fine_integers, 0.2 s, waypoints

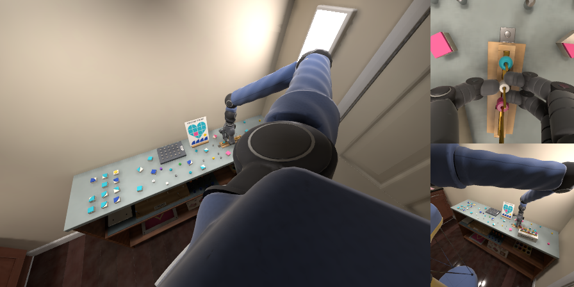R 417 -798 25, -1 0 -100, 84 -54 -1, 4, tips 0 -15 159, 15 11 160, -15 11 160. Base. Head -58 48. Camera 94 -79 878, 35 -57 -75, -85 -52 0
41666,-79786,2454,-27520,-15044,119,389,0,-1503,15873,1517,1128,16005,-1517,1144,15994,0,0,0,-10209,8371

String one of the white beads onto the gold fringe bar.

41642,-79911,4095,-27614,-14916,48,1287,0,-2021,15888,1517,1653,16035,-1517,1643,16006,25,71,5,-10203,8370
